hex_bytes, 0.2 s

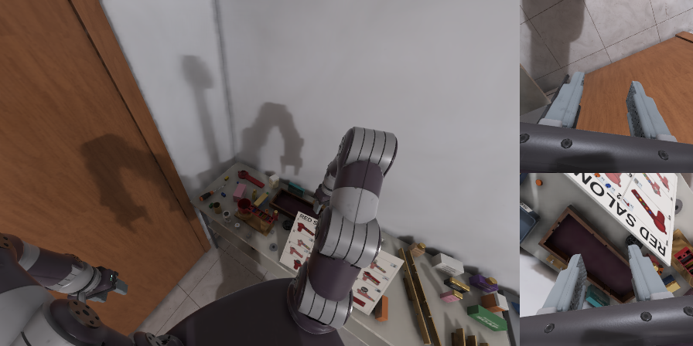R 271 648 442, 0 100 0, -94 0 -35, 50. L -486 697 139, 0 100 0, -94 0 -35, 50. Base. Head -20 44. Camera 1717, 0 70 71, 100 0 0

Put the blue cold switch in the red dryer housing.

80E7F680080080080078780E7F77F980080080077283A8327B2800800
